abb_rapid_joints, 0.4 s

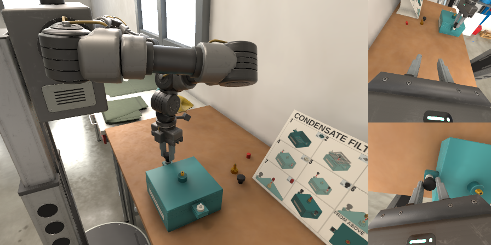R joints 85 16 -119 135 -71 -24 2, 311 -154 935, 0 0 -100, 41 -91 0, 30. L joints 79 60 -103 100 -29 36 48, 487 240 1035, -2 -85 -53, -100 1 1, 40. Torso joints 856. Base. Camera 81 -813 1454, 36 80 -48, 91 -41 0
T_ROB_R: MoveAbsJ [85.2,15.8,-118.7,134.8,-70.8,-23.9,1.9], vmax, fine, tool0;
T_ROB_R: g_MoveTo 30.4;
T_ROB_L: MoveAbsJ [79.2,60.4,-103.4,99.7,-29.2,35.8,48.0], vmax, fine, tool0;
T_ROB_L: g_MoveTo 40.0;
Set_torso [856.1];
Set_base [0.0,0.0,0.0];

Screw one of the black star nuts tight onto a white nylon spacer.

T_ROB_R: MoveAbsJ [84.8,15.6,-118.3,134.2,-71.4,-23.5,49.5], vmax, fine, tool0;
T_ROB_R: g_MoveTo 24.4;
T_ROB_L: MoveAbsJ [79.2,60.3,-103.4,99.6,-29.2,35.9,47.9], vmax, fine, tool0;
